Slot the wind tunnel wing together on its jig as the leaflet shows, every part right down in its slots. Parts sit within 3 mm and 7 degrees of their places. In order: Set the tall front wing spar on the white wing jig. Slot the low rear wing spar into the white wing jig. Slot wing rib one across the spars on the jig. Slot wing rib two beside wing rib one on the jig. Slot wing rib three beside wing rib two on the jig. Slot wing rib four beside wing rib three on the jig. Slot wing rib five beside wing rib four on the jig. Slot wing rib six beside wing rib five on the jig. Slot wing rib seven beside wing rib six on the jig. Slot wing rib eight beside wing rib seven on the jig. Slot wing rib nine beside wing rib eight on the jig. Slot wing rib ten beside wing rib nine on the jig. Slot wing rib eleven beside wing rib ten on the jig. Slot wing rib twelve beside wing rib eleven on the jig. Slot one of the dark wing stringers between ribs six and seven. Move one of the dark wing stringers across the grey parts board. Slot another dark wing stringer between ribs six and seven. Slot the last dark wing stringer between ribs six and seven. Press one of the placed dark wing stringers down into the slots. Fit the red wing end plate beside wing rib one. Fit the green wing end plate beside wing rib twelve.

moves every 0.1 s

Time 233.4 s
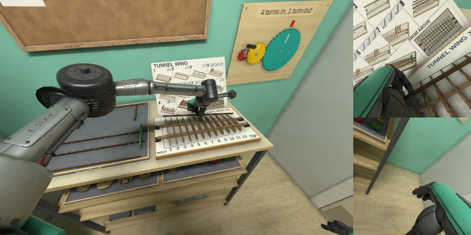C539 R621647255500600500525500597096t515488623i521606624m504606625r487607622l472604602e617540171 L522600366493600500515501401000t518464606i519448608m507455564r490458558l478458552e451533310 E515530

L500505500
L500505500t500496499i501503498
L500505500499500501500
L500505500
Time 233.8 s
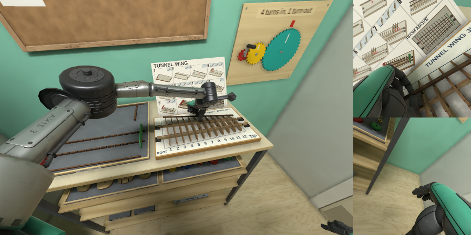C539 R621647255500600500525500597096t515488623i521606624m504606625r487607622l472604602e617540171 L522602366493600500515501401000t518464606i519447608m507455564r490458558l478458552e452534310 E515530

L500505500500500500500
L500505500
L499504500
hold
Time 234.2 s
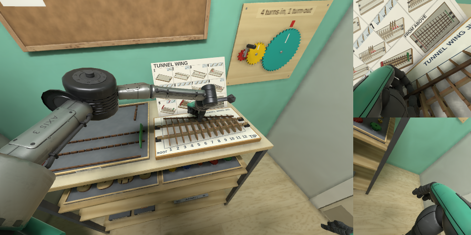C539 R621647255500600500525500597096t515488623i521606624m504606625r487607622l472604602e617540171 L522604366493600500515501401000t518464606i520447608m507455564r490458558l478458552e452535310 E515530

hold
hold
hold
L500499499500500501500
L500497499500499501500
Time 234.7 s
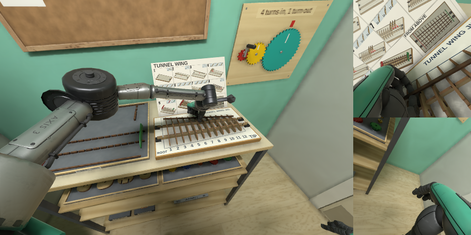C539 R621647255500600500525500597096t515488623i521606624m504606625r487607622l472604602e617540171 L522604366492600500515501401000t518464606i520447608m507455564r490458558l478458552e452535310 E515530

L501496499500498502500
L501496499500498502500
L500496499500498502500
L499497499500498501500
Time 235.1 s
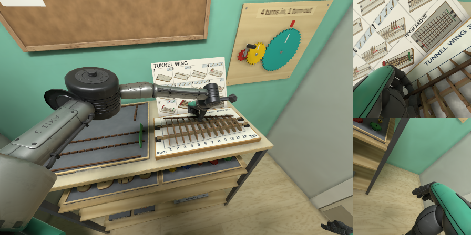C539 R621647255500600500525500597096t515488623i521606624m504606625r487607622l472604602e617540171 L522603366490599500517501402000t518464606i520447608m507455564r490458558l478458552e454535310 E515530

L500500499500499501500
L500503500e503497499
L500505500
L500504500
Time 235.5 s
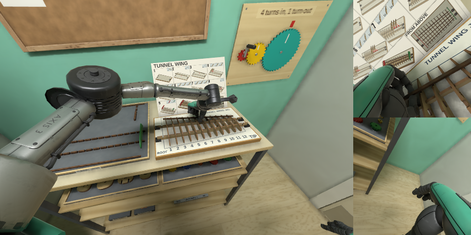C539 R621647255500600500525500597096t515488623i521606624m504606625r487607622l472604602e617540171 L522604366489599499518501402000t518464606i520447608m507455564r490458558l478458552e455534310 E515530

hold
hold
hold
hold
L499500500
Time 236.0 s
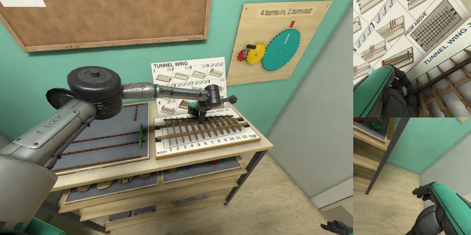C539 R621647255500600500525500597096t515488623i521606624m504606625r487607622l472604602e617540171 L522604366489599499518501402000t518464606i519447608m507455564r490458558l478458552e455534310 E515530

L500498501500499501500
L500496501500499502500
L500495501
L500498500501500502500
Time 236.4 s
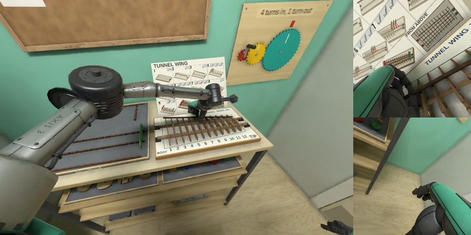C539 R621647255500600500525500597096t515488623i521606624m504606625r487607622l472604602e617540171 L522603366487599499519502402000t518464606i519447608m507455564r490458558l478458552e456534309 E515530

L500503500
L500506500500500500500
L499505500
hold
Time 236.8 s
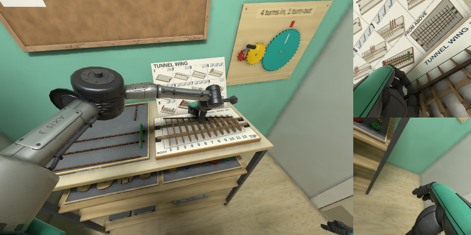C539 R621647255500600500525500597096t515488623i521606624m504606625r487607622l472604602e617540171 L522604366487599500519502402000t518464606i519447608m507455564r490458558l478458552e457535310 E515530

L500500500
hold
L500500500
hold
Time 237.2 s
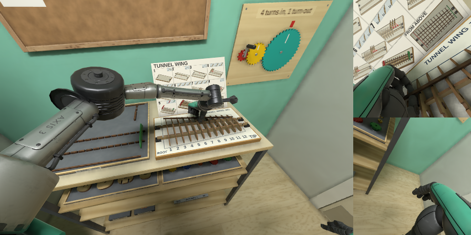C539 R621647255500600500525500597096t515488623i521606624m504606625r487607622l472604602e617540171 L522604366487599499519502402000t518464606i519447608m507455564r490458558l478458552e457535309 E515530

hold
hold
hold
L499501499500500499500
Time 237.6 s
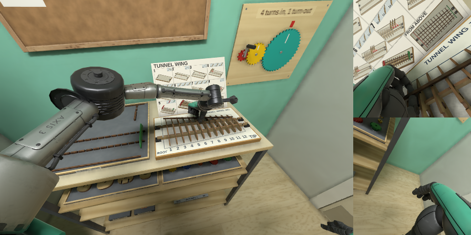C539 R621647255500600500525500597096t515488623i521606624m504606625r487607622l472604602e617540171 L522604366486599499519502402000t518464606i519447608m507455564r490458558l478458552e457535310 E515530

L499503499500500498500
L499504500500500497500
L500500500500500500500
L499499500500500500500
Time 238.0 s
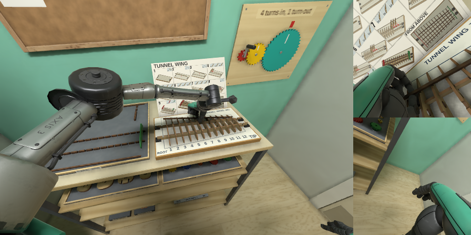C539 R621647255500600500525500597096t515488623i521606624m504606625r487607622l472604602e617540171 L522604366488599499519502402000t518464606i519447608m507455564r490458558l478458552e456535310 E515530

hold
hold
hold
L500500500t501496498
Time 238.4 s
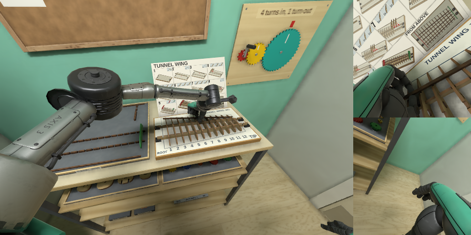C539 R621647255500600500525500597096t515488623i521606624m504606625r487607622l472604602e617540171 L522604366489599499519502402000t518464606i519447608m507455564r490458558l478458552e455535310 E515530

L500499500
L500491500500500499500
L500479500
L499464499
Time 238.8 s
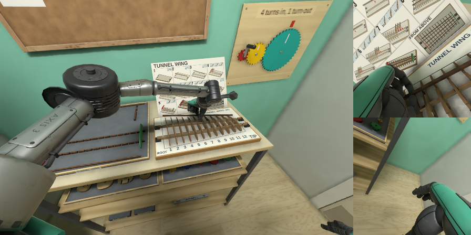C539 R621647255500600500525500597096t515488623i521606624m504606625r487607622l472604602e617540171 L522599366490599500519501402000t518464606i519447608m507455564r490458558l478458552e454533310 E515530

L500454498500499500500
L502455485502498501500e498475496
L506466468504496501500
L509481453507494502500
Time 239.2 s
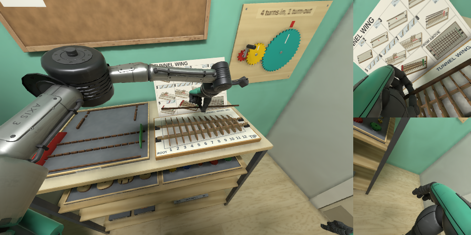C539 R621647255500600500525500597096t515488623i521606624m504606625r487607622l472604602e617540171 L523583358489599503523506403000t518464606i519447608m507455564r490457558l478458552e453524308 E515530

L510494447508493502500
L509511452507494502500e516499498
L507525463505495502500e518506499
L504531479e515510500
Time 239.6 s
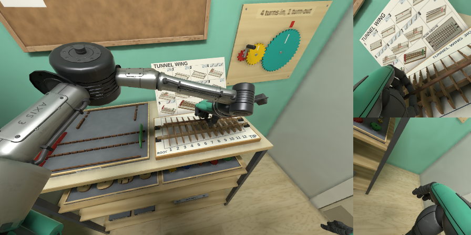C539 R621647255500600500525500597096t515488623i521606624m504606625r487607622l472604602e617540171 L527588341486598512530516406000t518464606i519447608m507455564r490457558l478458552e458523308 E515530

L501528491
L500517498
L499507500
hold
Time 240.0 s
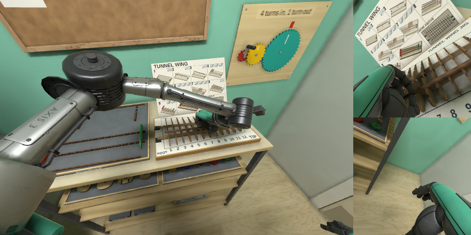C539 R621647255500600500525500597096t515488623i521606624m504606625r487607622l472604602e617540171 L527594340486598512531516406000t518464606i519447608m507455564r490457558l478458552e460527308 E515530

hold
hold
L500501500
L500504500
L500506500
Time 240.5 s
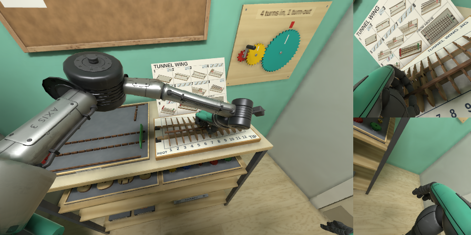C539 R621647255500600500525500597096t515488623i521606624m504606625r487607622l472604602e617540171 L527595340486598511531515406000t518464606i519447608m507455564r490457558l478458552e460527308 E515530

L500506500500500499500
L501505500
L500505500500501499500
L500505500
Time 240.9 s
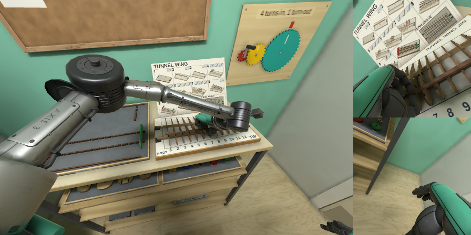C539 R621647255500600500525500597096t515488623i521606624m504606625r487607622l472604602e617540171 L527598340487598511530515406000t518464606i519447608m507455564r490457558l478458552e460529308 E515530

L500506500
L500506500
L500505500
L500504500
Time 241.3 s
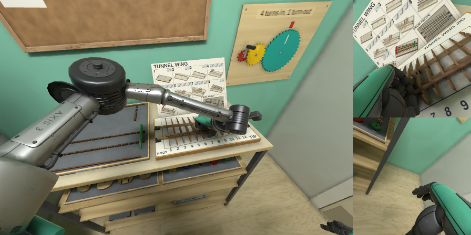C539 R621647255500600500525500597096t515488623i521606624m504606625r487607622l472604602e617540171 L527600340487598512530515406000t518464606i519447608m507455564r490457558l478458552e460530309 E515530

L500505500
hold
hold
hold
L499499499
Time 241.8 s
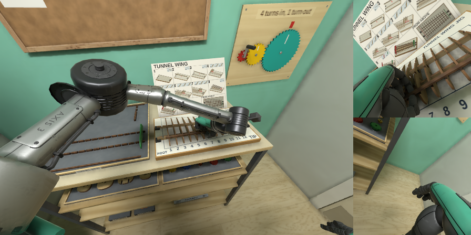C539 R621647255500600500525500597096t515488623i521606624m504606625r487607622l472604602e617540171 L527601340487598512530515406000t518464606i519447608m507455564r490457558l478458552e460531309 E515530

L499497499
L500495499499501501500
L500494500499501502500
L500496500499500502500
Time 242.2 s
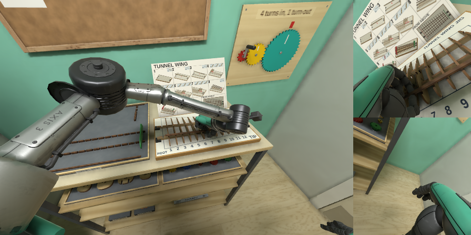C539 R621647255500600500525500597096t515488623i521606624m504606625r487607622l472604602e617540171 L527599340485598511529515405000t518464606i519447608m507455564r490457558l478458552e460530309 E515530

L500500500
L500504500
L500505500
L500504500
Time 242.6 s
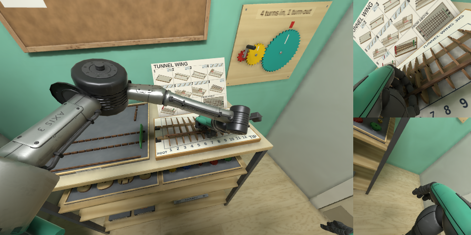C539 R621647255500600500525500597096t515488623i521606624m504606625r487607622l472604602e617540171 L527601340485598510529514405000t518464606i519447608m507455564r490457558l478458552e461531309 E515530

hold
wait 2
L499501500
L499502500500500498500
L499503500500500497500
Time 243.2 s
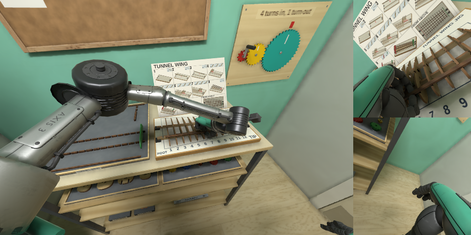C539 R621647255500600500525500597096t515488623i521606624m504606625r487607622l472604602e617540171 L527602340486598510529514405000t518464606i519447608m507455564r490457558l478458552e460531309 E515530

L499503500500501497500
L500503500500501498500
L500503500500500498500
L500503500
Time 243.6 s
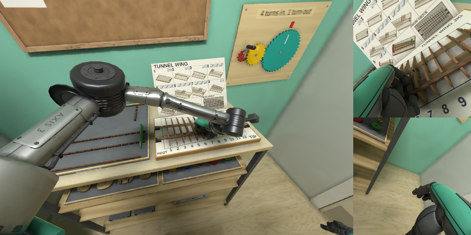C539 R621647255500600500525500597096t515488623i521606624m504606625r487607622l472604602e617540171 L527603340489599510529513405000t518464606i519447608m507455564r490457558l478458552e459532309 E515530

hold
hold
Lt501498499i500502499
Lt500499500i500501500
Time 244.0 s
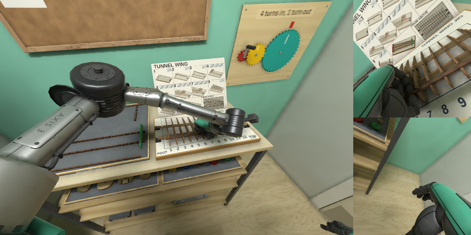C539 R621647255500600500525500597096t515488623i521606624m504606625r487607622l472604602e617540171 L527603340490599511529513405000t518464606i519447608m507455564r490457558l478458552e459532309 E515530

Lt500501500i500499500
Lt500502500i500498500
Lt500502500i500497500
Lt500503500i500497500
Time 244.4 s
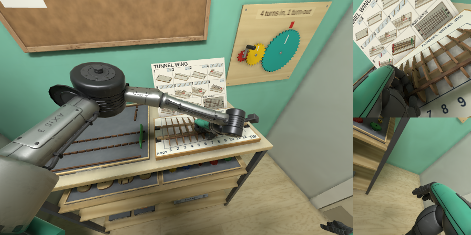C539 R621647255500600500525500597096t515488623i521606624m504606625r487607622l472604602e617540171 L527603340490599511529513405001t518466606i519446607m507455564r490457558l478458552e459532309 E515530

Lt500504500i500495500
Lt500502500i499495501
Lt500499500i499495501
Li499496502
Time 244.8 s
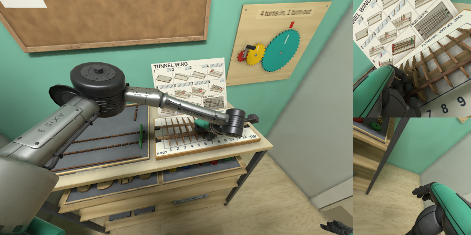C539 R621647255500600500525500597096t515488623i521606624m504606625r487607622l472604602e617540171 L527603340490599511529513405004t518468606i519442607m507455564r490457558l478458552e459532309 E515530

Li500496502
hold
L500500500
L500498500
L500493500e501492499
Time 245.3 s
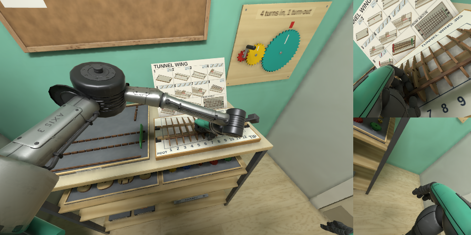C539 R621647255500600500525500597096t515488623i521606624m504606625r487607622l472604602e617540171 L527603339489599510529513405004t518467606i519439608m507455564r490457558l478458552e459532309 E515530

L500483500
L498471499500501500500i499499500m500501503r500500502l500501502
L492460499499503500500i499500499m500501506r500500503l500502503
L480460499498506500500m500501507r500502506l500501502
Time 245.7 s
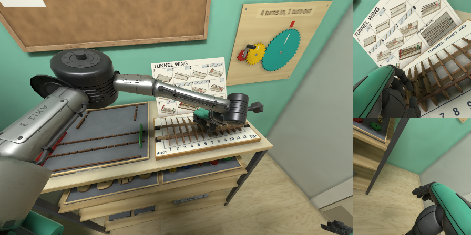C539 R621647255499600500525500597096t515488623i521606624m504606625r487607622l472604602e617540171 L525590339490599510527512404004t518467606i518438608m507456569r490458560l478460554e455526308 E515530

L463474499496512500500m500500506r500501504l501502503
L450489499494517501500l501502503e433489494
L444498498493519501500r500500502
L444499497493519500500m499500502r500501503l500500502
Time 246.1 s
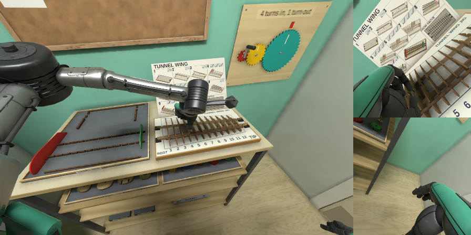C539 R621647255500600500525500597096t515488623i521606624m504606625r487607622l472604602e618540171 L505586338491600505503505400004t518467606i518439608m507456573r490459564l479462557e430522306 E515530

L445500497492519500500r500500502
L445499497493518501500m500500501r500501501
L444499497493518501500l500500501
L444500495493519501500
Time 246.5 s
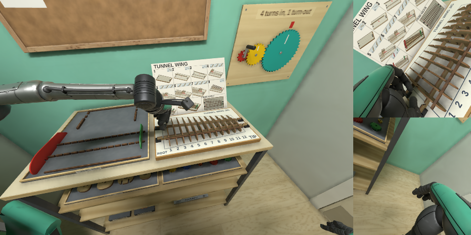C539 R621648255500600500525500597096t515488623i521606624m504606625r487607622l472604602e617540171 L482585336491600497477495403004t518467606i518439608m506456574r490460566l478462558e402527292 E515530

L444499493493519502500l500499501
L444499491494519502500
L444499489494519502500
L444500487494519503500
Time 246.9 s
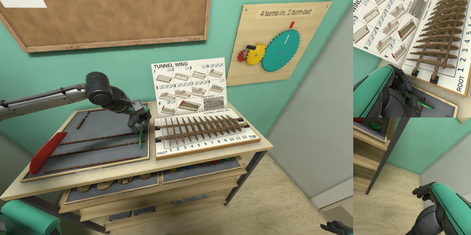C539 R621647255500600500525500597096t515488623i521606624m504606625r487607622l472604602e618540171 L460585331488599492452487413004t518467606i518439608m507456574r490460566l478461559e383536272 E515530

L444499485494519504500
L444500483494519504500e485521456
L445499482494519504500e490523459
L446500480494518505500e494522465
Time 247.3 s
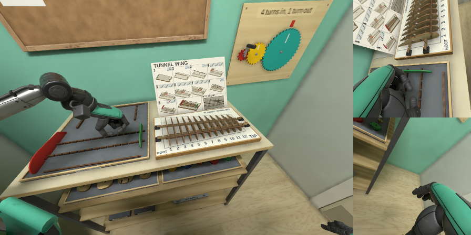C539 R621647255500600500525500597096t515488623i521606624m504606625r487607622l472604602e617540171 L437584323481598489431479430004t518467606i518439608m507456574r490460566l478461559e376545252 E515530

L447499478495518505500
L447500476495518506500
L447499476495518506500
L447500476495517506500e502512476
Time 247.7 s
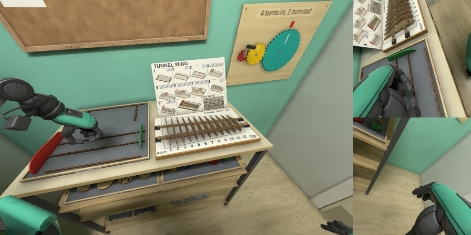C539 R621647255500600500525500597096t515488623i521606624m504606625r487607622l472604602e617540171 L418584315473596490419471448004t518467606i518439608m507456574r490460566l478461559e375552238 E515530

L447500475494517506500e502511477
L448500476495517506500e503510480
L451499477495517506500e502502483
L457499479496515505500e500490482
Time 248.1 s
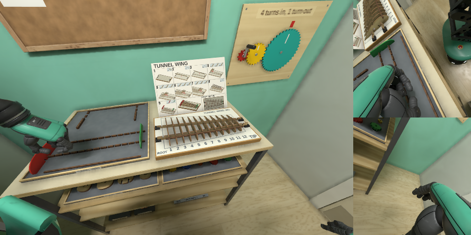C539 R621647255500600500525500597096t515488623i521606624m504606625r487607622l472604602e617540171 L394584303463593493411463473004t518467606i518439608m507456574r490460566l478461559e377556228 E515530

L466499484496511504500e499485485
L477499490497507503500e499488491
L489499496498504502500e499492497
hold
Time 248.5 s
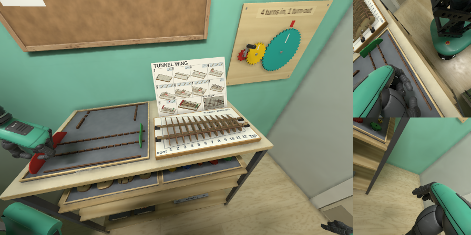C539 R621647255500600500525500597096t515488623i521606624m504606625r487607622l472604602e617540171 L386584299460591493410459483004t518467606i518439608m507456574r490460566l478461559e376551223 E515530

L500500500
hold
Lt501500501i500499501
Lt519491503i499489508m499501510r500501503l501500501
Lt538474497i498458510m497481540r499496527l500501510
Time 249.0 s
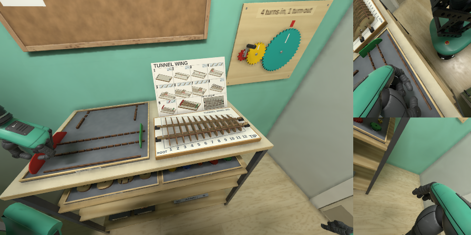C539 R621647255500600500525500597096t515488623i521606624m504606625r487607622l472604602e617540171 L386584299460591493410459483004t522466608i518436610m506457576r490460566l478461559e376551223 E515530

Lt544457485i502433498m497432549r494460553l494485537
Lt529448472i508438486m499400523r492407537l484445541
Lt501450468i508459479m500408488r492400505l478421517
Lt489467477i507483487r498432479l485435494
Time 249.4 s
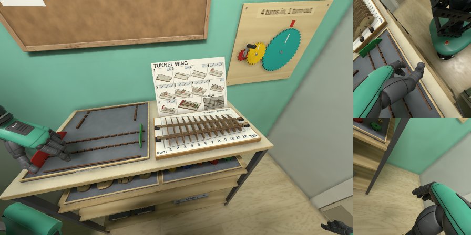C539 R621647255500600500525500597096t515488623i521606624m504606625r487607622l472604602e617540171 L386584299459591493410459483033t568412584i523365605m504364617r482380616l464414605e376551223 E515530

Lt489484489i504492493l493465482
Lt494496498i502497497m500496495r501494493l502491492
L500503500t498500501i501499498l501495495
L500510500t499500501i500498498
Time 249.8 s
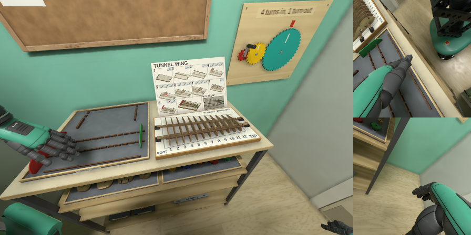C539 R621647255500600500525500597096t515488623i521606624m504606625r487607622l472604602e617540171 L386584299460591493410459483029t556396574i526358599m504347602r483356598l460380588e376551223 E515530

L501518500i500499498
L501524499i500498497
L501527499499500500500
L501526499t501500500e500503497
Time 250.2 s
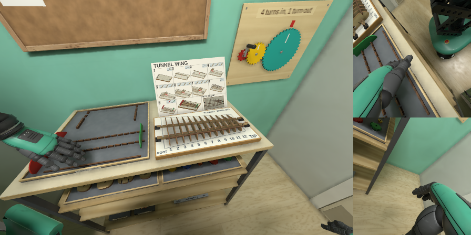C539 R621647255500600500525500597096t515488623i521606624m504606625r487607622l472604602e617540171 L387593299459591492411459483029t556396574i526359600m504347602r483355597l460377585e377551221 E515530

L501522500e500504497
L500517500e500503497
L500511500e502502498
Lt498499500e500500499
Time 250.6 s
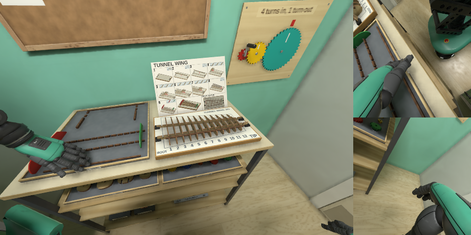C540 R621647255500600500525500597096t515488623i521606624m504606625r487607622l472604602e617539171 L387601299460591492410459483029t557397574i526359600m504346601r483355597l460377585e377552221 E515530

Lm500500501
hold
Lt500501500
L500500501t501501500
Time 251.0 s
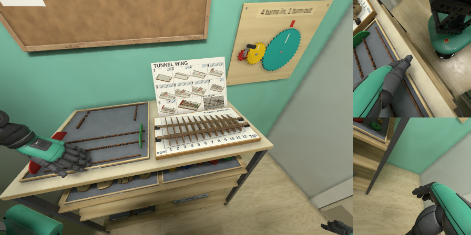C539 R621647255500600500525500597096t515488623i521606624m504606625r487607622l472604602e617540171 L387601299460591492410459483028t555396574i526359600m504346602r483355597l460377585e377552221 E515530

L499500505t500501500
L499500508t500499500
L499499510
L498499510
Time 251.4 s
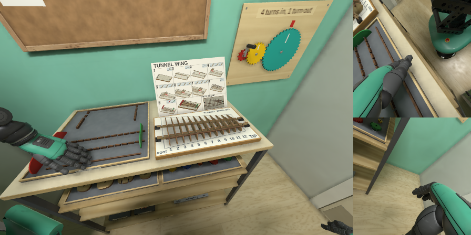C539 R621647255500600500525500597096t515488623i521606624m504606625r487607622l472604602e617540171 L386601302460591492410459483029t556396574i526359600m504346602r483355597l460377585e376551223 E515530

L498500511
L498500510
L499500510
L499500508
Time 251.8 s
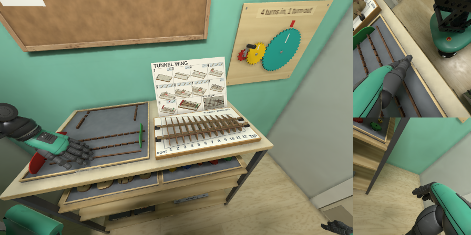C539 R621647255500600500525500597096t515488623i521606624m504606625r487607622l472604602e617540171 L386601306460591492410459483028t555396574i526359600m504346602r483355597l460377585e375550228 E515530

hold
hold
L500499500
hold
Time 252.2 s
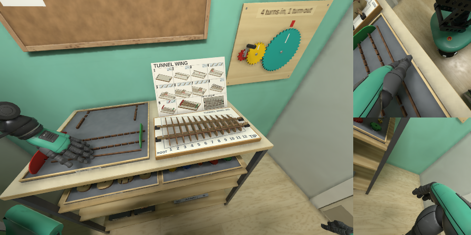C539 R621647255500600500525500597096t515488623i521606624m504606625r487607622l472604602e617540171 L385601307460591492410459483028t555396574i526359600m504346602r483355597l460377585e375550229 E515530

L500496501500499500500
L499489503500497500500
L497486509501493499500
L495491517502488499500e500502511
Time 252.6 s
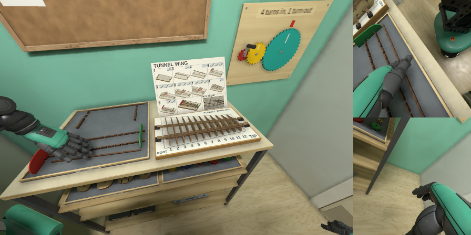C539 R621647255500600500525500597096t515488623i521606624m504606625r487607622l472604602e617540171 L385597310461592490411460477028t555396574i526359600m504346602r483355597l460377585e375549230 E515530

L493497523502484499500
L491501526502482499500
L491502527502481499500
L491502528503481499500
